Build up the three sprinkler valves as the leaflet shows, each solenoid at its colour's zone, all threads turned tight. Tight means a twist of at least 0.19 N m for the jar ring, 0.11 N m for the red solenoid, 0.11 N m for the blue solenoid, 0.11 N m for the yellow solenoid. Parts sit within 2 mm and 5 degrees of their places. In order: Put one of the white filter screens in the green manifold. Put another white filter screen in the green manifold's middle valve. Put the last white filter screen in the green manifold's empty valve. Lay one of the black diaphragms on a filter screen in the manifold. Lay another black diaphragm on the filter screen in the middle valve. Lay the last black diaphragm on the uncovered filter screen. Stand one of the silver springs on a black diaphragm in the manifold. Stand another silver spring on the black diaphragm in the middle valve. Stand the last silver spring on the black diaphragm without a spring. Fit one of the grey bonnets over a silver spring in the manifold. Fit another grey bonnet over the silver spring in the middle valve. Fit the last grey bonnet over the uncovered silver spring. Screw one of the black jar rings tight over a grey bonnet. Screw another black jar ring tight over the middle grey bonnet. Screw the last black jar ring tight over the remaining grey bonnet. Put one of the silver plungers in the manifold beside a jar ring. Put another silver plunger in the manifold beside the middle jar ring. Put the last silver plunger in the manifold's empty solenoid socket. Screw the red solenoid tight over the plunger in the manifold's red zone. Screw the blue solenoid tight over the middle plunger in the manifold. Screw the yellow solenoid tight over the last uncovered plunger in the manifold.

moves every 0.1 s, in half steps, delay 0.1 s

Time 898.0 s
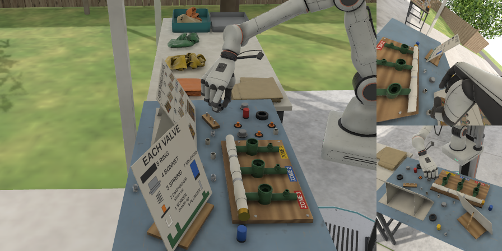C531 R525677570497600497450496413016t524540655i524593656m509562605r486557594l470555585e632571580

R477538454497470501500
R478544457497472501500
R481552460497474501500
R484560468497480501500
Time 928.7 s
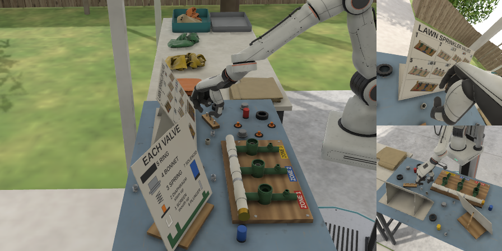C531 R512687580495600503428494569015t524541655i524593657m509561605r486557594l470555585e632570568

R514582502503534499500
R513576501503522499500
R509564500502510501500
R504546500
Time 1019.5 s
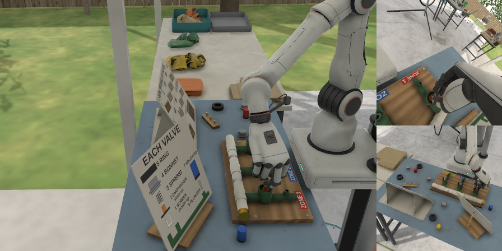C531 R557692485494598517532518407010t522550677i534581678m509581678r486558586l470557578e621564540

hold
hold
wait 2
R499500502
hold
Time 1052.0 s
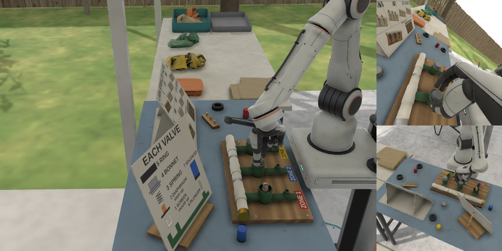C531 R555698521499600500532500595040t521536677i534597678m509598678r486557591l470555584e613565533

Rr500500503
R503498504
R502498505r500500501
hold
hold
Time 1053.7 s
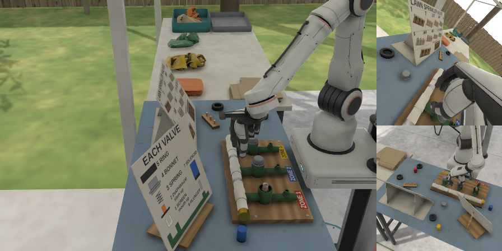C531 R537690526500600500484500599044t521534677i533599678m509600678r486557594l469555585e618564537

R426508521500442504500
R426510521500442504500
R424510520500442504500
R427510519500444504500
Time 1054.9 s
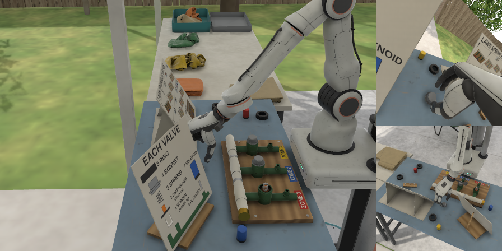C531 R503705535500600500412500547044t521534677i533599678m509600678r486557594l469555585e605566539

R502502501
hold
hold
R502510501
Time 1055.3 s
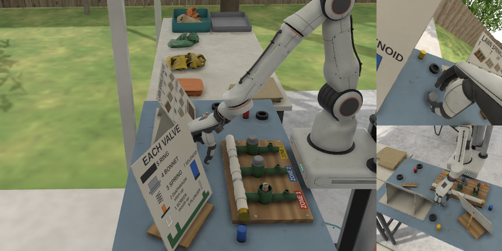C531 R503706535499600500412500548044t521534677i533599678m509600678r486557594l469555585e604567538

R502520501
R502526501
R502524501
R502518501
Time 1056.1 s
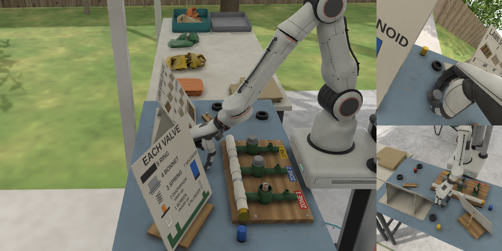C531 R503713535499600500412500547044t521534677i533599678m509600678r486557594l469555585e598569537

Rt500506500i500497500m500495500
hold
Ri500497500m500495500
Rt500504500i500497500m500495500
Rt500504500i500497500m500495500
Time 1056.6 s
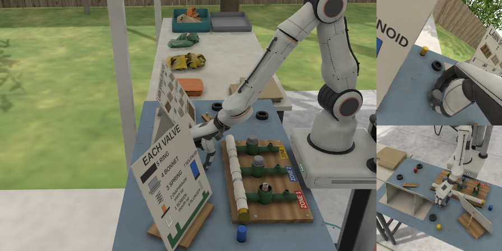C531 R503713535499600500412500548035t521539677i533596678m509595678r486557594l469555585e598569537

Rt500504500i500496500m500495500
Rt500499500m500499500
Rt500499500i500497501
Ri500496501
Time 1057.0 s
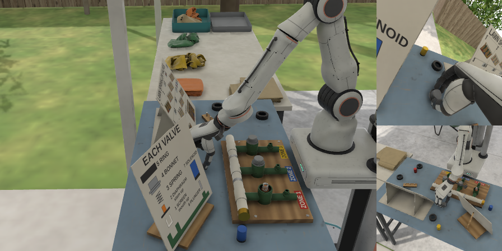C531 R503713535499600500412500548029t521542677i533592678m509591678r486557594l469555585e598569537

Ri500495500
hold
Rt501507499m500497499r500500499l501501499
Rt501512497i500496498m499495498r500500496l501501497
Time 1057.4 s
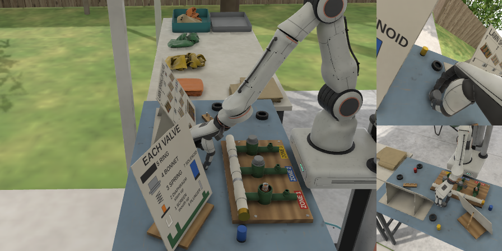C531 R503713535499600500412500548029t521540677i534589679m509591678r486557594l469555585e598569537

Rt501515496i499494498m499494498l501501496
Rt501511497i499494498m500496498r500500496l501501496
Rt501508498i499494499m500497499r500500496l501501496
Rr500500496
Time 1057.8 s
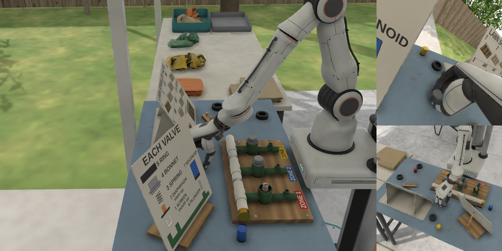C531 R503713535499600500412500548025t521543676i534590678m509589677r486557590l470556581e598569537

Rr500501496l500501497
Rr500501496l500501497
R502492501
R502478501r499501496l500501497
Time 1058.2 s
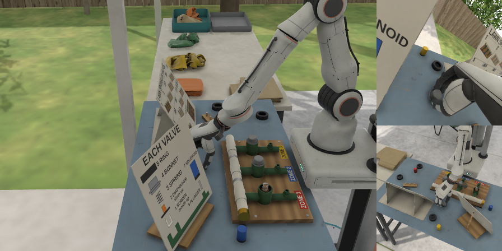C531 R503713535499600500412500548026t521543676i534590679m509589677r486558585l470558577e598569537

R503460499
R507442494r499501497l500501497
R522438482499504497500i499494498r500502498l500501498
R540442466498506495500t501510498i499493498m500496499
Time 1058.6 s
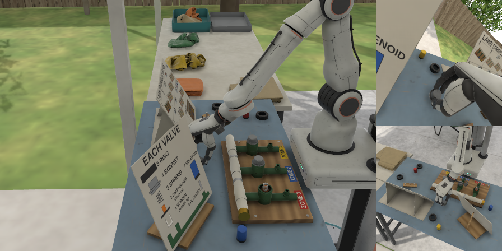C531 R503705534499600500412499548026t521543676i534590679m509589677r486559581l469559574e605566538

R560452448496508494500t501511497m500495498r500502499
R575462434495512491500t501512497i498493498
R584472425494514489500
R588478422494514489500
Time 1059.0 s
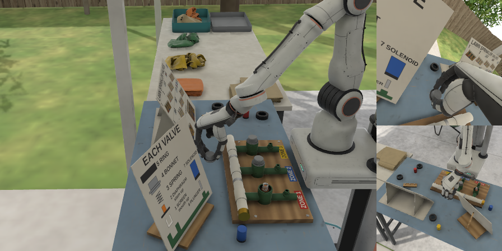C531 R515694524501600498416502554025t521543676i534589678m509589677r486561580l469560572e619564540

R589480423493512488500m500496499
R590482421493512488500
R587482424493514488500
R582480430493512488500
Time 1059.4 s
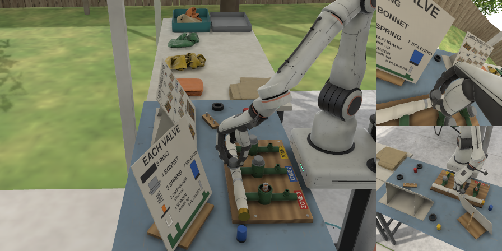C531 R534689506506600493422509562025t521543676i533590678m509589678r486561580l469560572e628563543

R572482437492510489500
R560486447492510489500
R548496459494508490500
R533510471494504493500
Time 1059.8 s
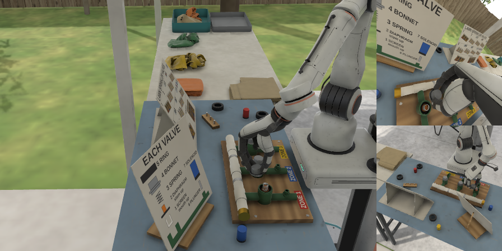C531 R550686492510599488429515569025t521543676i533590678m509589678r486561580l469560572e630563546

R520522485496502494500
R509524495
R503518499
Rt501510498i499493498m500496499
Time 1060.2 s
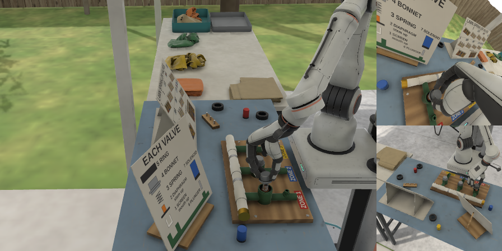C531 R555689487513598486431519570025t521543676i533590678m509589678r486561580l469560572e628563544

Rt501508498i499494498m500497499
hold
hold
R501508503m500498499
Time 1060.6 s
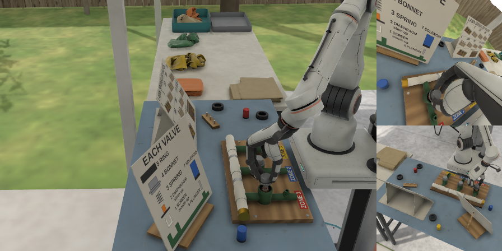C531 R555690487513598486431519570026t521542677i533589678m509589678r486561580l469560572e627563543

R502516501
R503520499
R503516499
R501512503
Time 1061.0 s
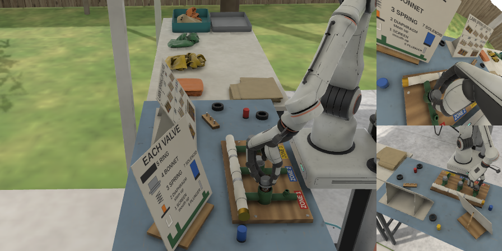C531 R556693487513598486431520570026t521542676i533589678m509589678r486561580l469560572e626563542

R497508505
R497504507
R497500507499500502500
R498500504502500505500
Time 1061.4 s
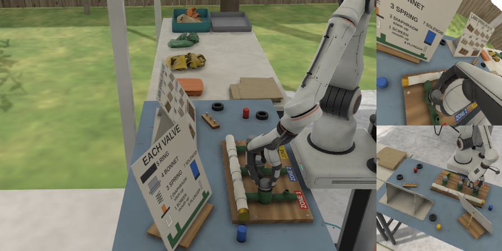C531 R555696487513598486431520570026t521542676i533589678m509589678r486561580l469560572e625563540

R500502500506500507500
R504504497509500509500
R506504496513500510500t501511498m500497499
R509506495516500514500t501512497i499494499m500496499
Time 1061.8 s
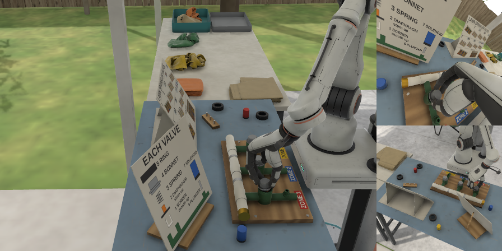C531 R555696487509599489430514570026t521542676i533589678m509589677r486561580l469560572e624564539

R510506494516500517500t501513497
R507504494510500511500i499493498
Rm500496498
Rt501510498i499493498
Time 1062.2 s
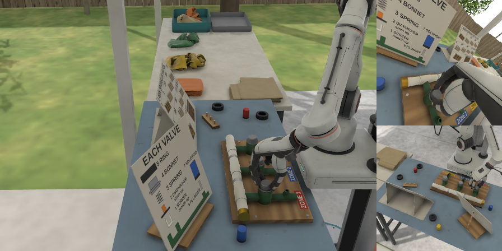C531 R557697486499600499430499571025t521543676i533590678m509589678r486561580l469560572e622564533

Rt501508498i499494498m500497499
Rt501506499i499496499m500498500
Rt500502500i500499500m500499500
Rt500500499i500501500m500501500
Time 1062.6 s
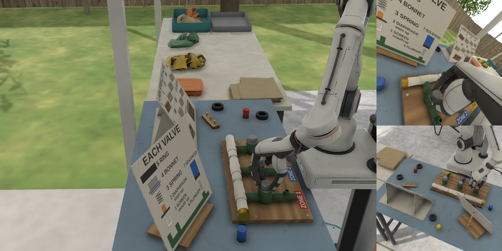C531 R557697486499600499430500571026t521542677i533589678m509589678r486561580l469560572e622564533

Rt500499500i500501500
Rt500499500i500502500m500502500
Rt500498500i500502500m500503500
Rt500495500i500506500m500506500r500499502l500499502
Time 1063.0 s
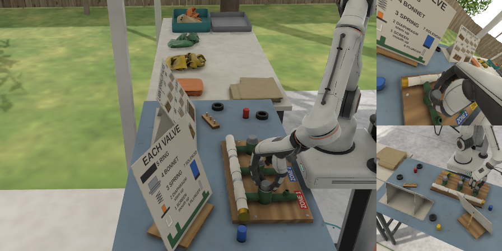C531 R557697486499600499430500571029t520540677i534591678m509590678r486561580l469560572e622564533

Rt501495500r500496505
Rt501497500m500504500r500497509l501497507
Rr500500506l502496506
Rr500500504l501498507
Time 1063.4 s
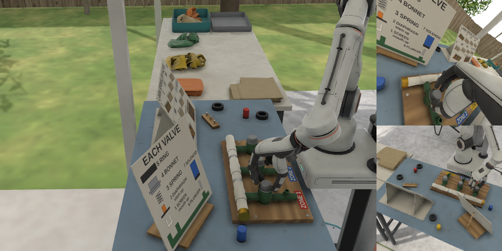C531 R557697486499600499430500571040t521536677i534597678m509596678r486557585l469558575e622564533

Rr500500503l501499506
Rl500501504
Rr500500503l500500503
Rr500500503
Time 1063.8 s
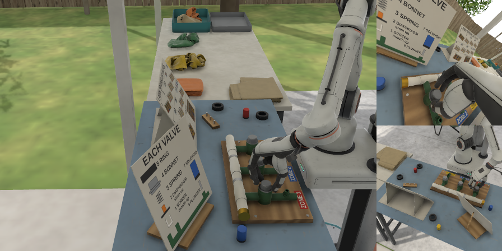C531 R557697486499600499430500571040t521536677i534597678m509597678r486558590l470555584e622564533

R499496502t500497500i500502500m500503500
R499484502t500492500i500508500m500508500r500500502l501500500
R499468502t500487500i500513500m500513500
R499456493t500489500m500511500
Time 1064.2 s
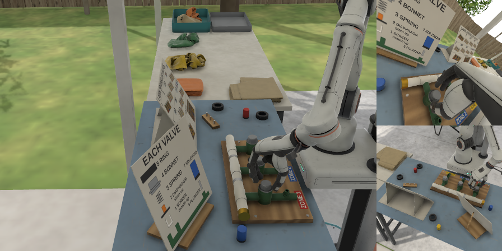C531 R556695486499600499430500571050t521531677i534602678m509602678r486557593l470556585e622564534

R494450480
R485442457
R477436436
R469432419
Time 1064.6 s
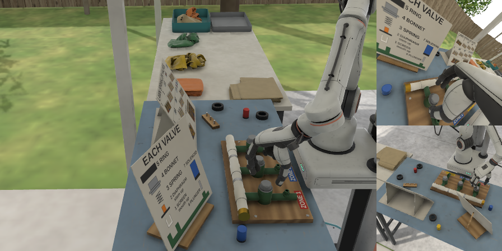C531 R554683479498600499430500571067t521522677i534610678m509611678r486557594l470556585e624564537

R464428412
R457426409500498500500
R454426414
R446424422498496499500
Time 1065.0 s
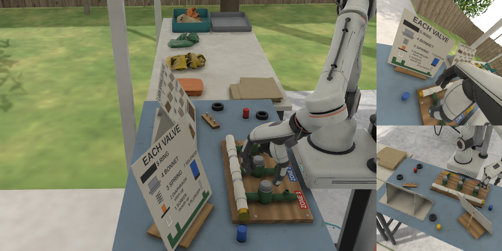C531 R546668460499600500430499571068t521522677i534610678m509611678r486557594l470556585e619565527

R438420431497494501500
R426416450499490502500
R420418473499488502500
R412422505497488501500
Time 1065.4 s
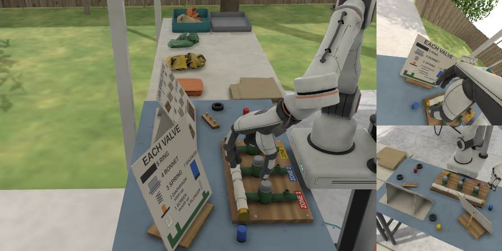C531 R532650447499600501426499567068t521522677i534610678m509611678r486557594l470556585e612569517

R407430529497488501500
R405438551497486501500
R405448561499486502500
R405460570498490504500
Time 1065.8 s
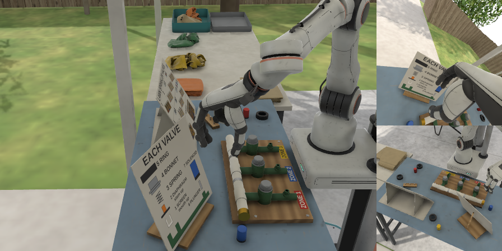C531 R512636454500600500420500560068t521522677i534610678m509611678r486557594l470556585e607569518

R403470574498492504500
R402480576500492504500
R399490574
R396504566
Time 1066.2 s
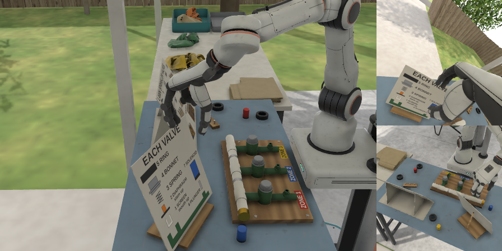C531 R491630470500600500416500555068t521522677i534611678m509611678r486557594l470556585e602570522

R391514557499502502500
R389526552501508503500
R392538546500514504500
R402550540500520504500
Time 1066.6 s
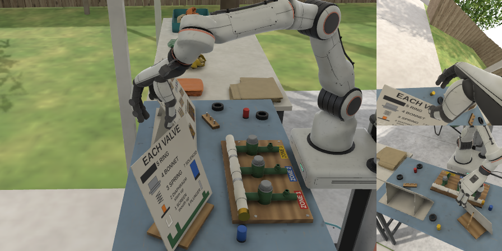C531 R468634481500600500419500558068t521522677i534611678m509611678r486557594l470556585e589576520

R411558540500526504500
R423568541501534503500
R439572544501540503500
R458572547501546503500
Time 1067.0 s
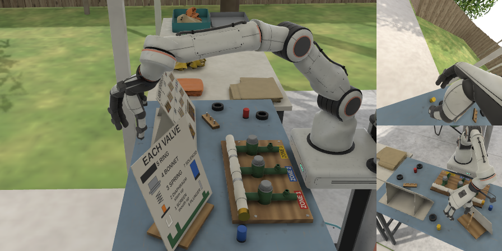C531 R449647490500600500433500574068t521522677i534611678m509611678r486557594l470556585e570590515

R474572550501550503500
R491568553501552503500
R501566558502554501500
R512564559500554500500
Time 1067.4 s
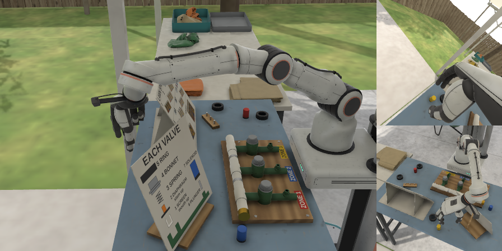C531 R444663501498600500466499594068t521522677i534611678m509611678r486557594l470556585e557607513

R520564560501554498500
R528558562501554498500
R533560562501552498500
R538558564501552498500
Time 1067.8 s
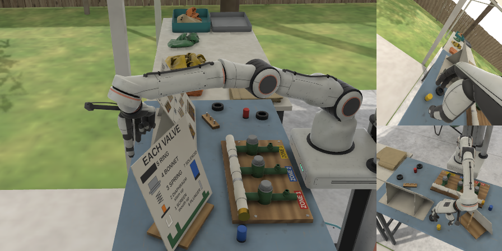C531 R448676513497600500506500600068t521522677i534611678m509611678r486557594l470556585e550619515

R541558563502554496500
R543556564502554496500
R544556562499552497500
R546552562499550497500
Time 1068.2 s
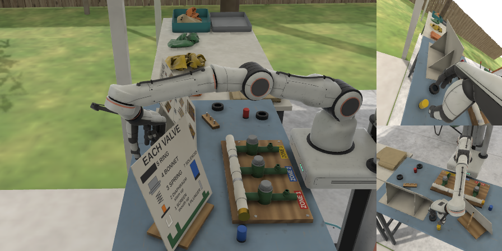C531 R455689526498600501545500589068t521522677i534611678m509611678r486557594l470556585e546623520

R544550561501548498500
R540548552501542498500
R535542543499534497500
R529534533499526497500
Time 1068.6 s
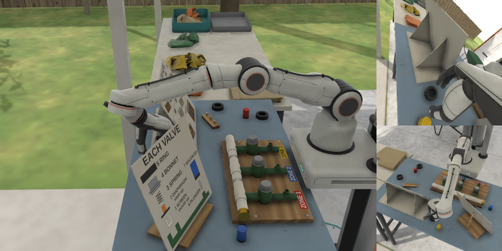C531 R463700538498600501572500569068t521522677i534611678m509611678r486557594l470556585e545622528

R522528524499518497500
R514526513500510500500
R507522508500504500500
R504510502
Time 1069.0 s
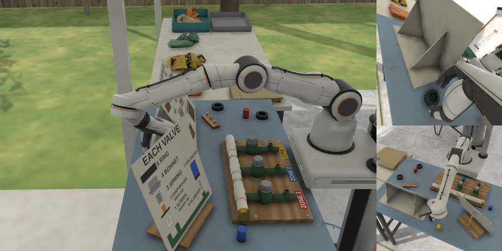C531 R467707542499600501580500560068t521522677i534611678m509611678r486557594l470556585e544622532

hold
R502498501
hold
R502500501
R504508502
R504520500
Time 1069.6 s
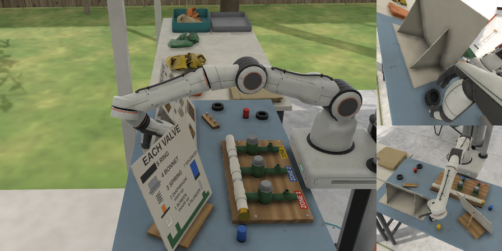C531 R466708542499600501580500560068t521522677i534611678m509611678r486557594l470556585e544623532

R504526500
R502524501
R501516503
R502510501
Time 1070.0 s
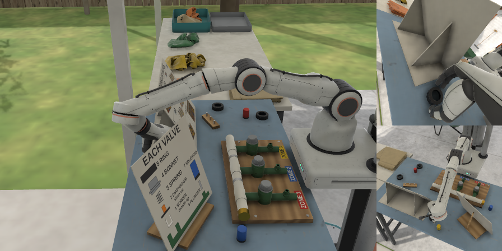C531 R467713542499600501580500560068t521522677i534611678m509611678r486557594l470556585e543625532

R504504502
hold
hold
R502498501
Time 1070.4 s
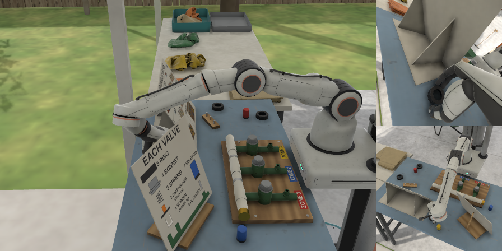C531 R467715542499600501580500560068t521522677i534611678m509611678r486557594l470556585e543626532

Rt500505500i500496500m500497500
Rt500507500i500494500m500495500
Ri500494500m500495500
Rt500504500i500494500m500495500
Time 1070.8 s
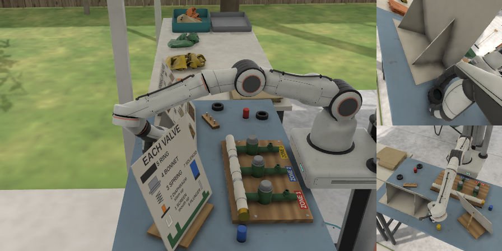C531 R467715542499600501580500560058t521527677i534606678m509608678r486557594l470556585e543626532

Rt500504500i500494500m500495500
Rt500499500i500499500m500495500
Rm500499500
Rt501505499i499496499m500499499r500500499l500500499
Rt501512499i499493499m500497499r500500496l500500496
